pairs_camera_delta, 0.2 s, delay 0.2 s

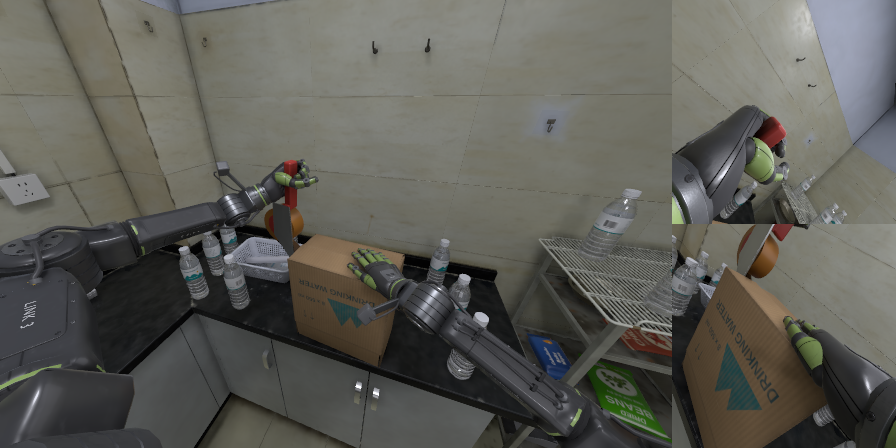R 84 172 587, -16 58 80, -26 -81 53, 29, tips 55 104 75, 28 143 98, 5 153 102, -17 145 97, -40 123 86. L -56 -139 569, 97 -10 -21, -8 71 -70, 0, tips 1 -22 121, 19 -32 90, 6 -37 69, -9 -34 64, -21 -32 61. Base. Head 29 28. Camera 1468, 0 -88 -47

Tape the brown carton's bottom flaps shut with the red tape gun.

R: position x=+2 y=+11 z=+5 rotation rx=-1.9 ry=+0.8 rz=-1.1 grip=-5 thumb thumb_x=-1 thumb_y=-1 thumb_z=+3 index index_x=-1 index_y=-6 index_z=+6 middle middle_x=-1 middle_y=-3 middle_z=+3 ring ring_x=+0 ring_y=-3 ring_z=+4 little little_x=+0 little_y=+1 little_z=-2 | L: position x=+2 y=-13 z=-8 rotation rx=-1.5 ry=+1.1 rz=-2.1 thumb thumb_x=+0 thumb_y=-1 thumb_z=+0 index index_x=+0 index_y=-2 index_z=-2 middle middle_x=-3 middle_y=-1 middle_z=-10 ring ring_x=+0 ring_y=-2 ring_z=-7 little little_x=+1 little_y=-2 little_z=-3 | base forward=+0 left=+0 turn_left=+0.0 | head pan=-0.1 tilt=+0.0
